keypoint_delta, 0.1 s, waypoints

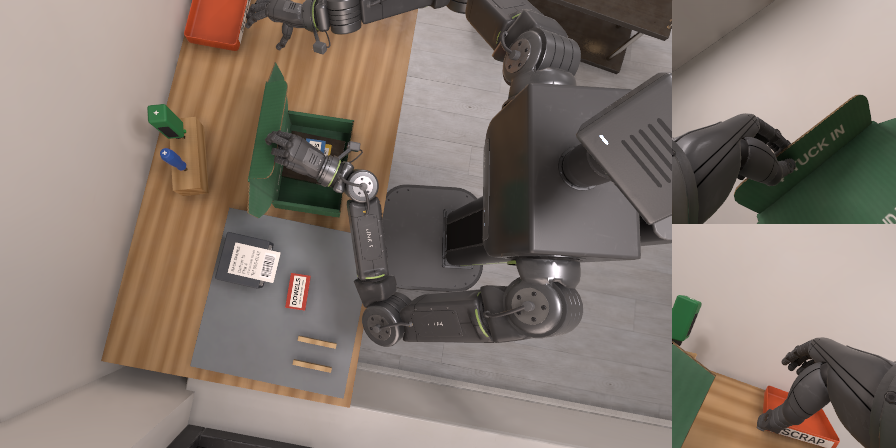R -149 841 552, -59 80 -10, -77 -52 36, 68, tips 13 -1 104, 18 80 106, 4 80 106, -11 80 102, -23 78 91. L -115 775 271, -83 44 35, 40 90 -17, 0, tips 13 -35 103, 20 -46 105, 7 -44 104, -8 -35 48, -18 -35 43. Base. Camera 1865, 2 99 13, 100 -2 0

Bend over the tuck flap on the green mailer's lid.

R499500500497498502504503498t500500500m500500500l499503499 L498502501502502499501502499t501489495i498508497m496511494r500500500l500500500 B500500500
